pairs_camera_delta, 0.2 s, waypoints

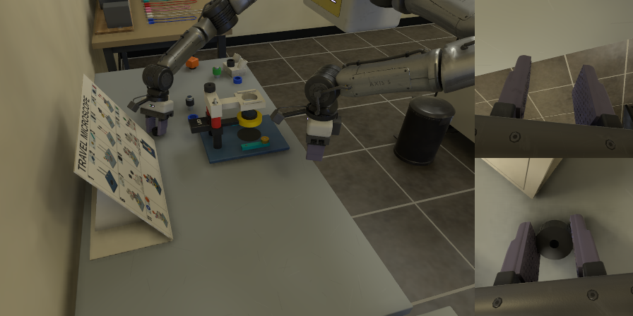R -271 -96 1178, -12 91 39, -91 -25 32, 33. L 191 -23 866, 1 77 64, 19 -63 75, 44. Base. Camera 694, -1 -77 -64

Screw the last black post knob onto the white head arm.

R: position x=+25 y=-41 z=-50 rotation rx=+0.9 ry=-5.7 rz=-4.5 grip=-5 | L: position x=-1 y=+0 z=+0
